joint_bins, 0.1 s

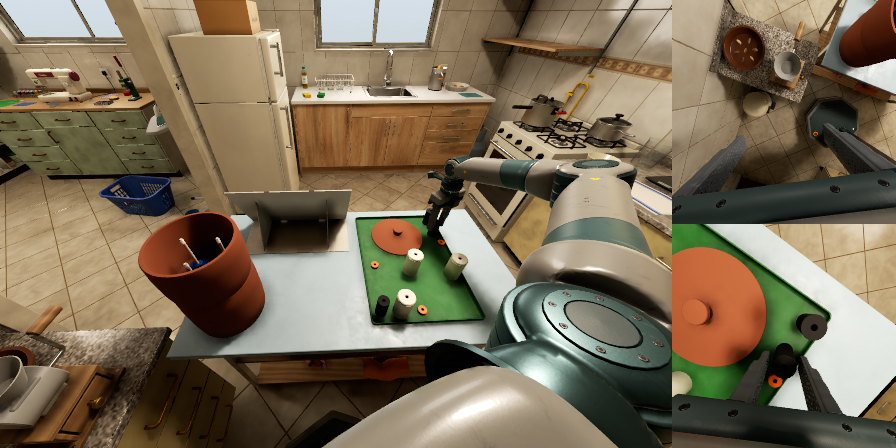R joints 76 78 -98 70 -85 69 -6, 488 -734 60, -1 0 -100, -5 -100 0, 48. L joints 13 122 9 114 128 -96 25, 367 481 501, 0 0 -100, 0 -100 0, 128. Torso joints 819. Base. Head -31 43. Camera 125 -44 690, 63 -37 -68, -51 -86 0

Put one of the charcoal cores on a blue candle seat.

127 127 128 127 128 127 128 96 128 128 128 128 128 128 128 255 128 128 128 128 128 128
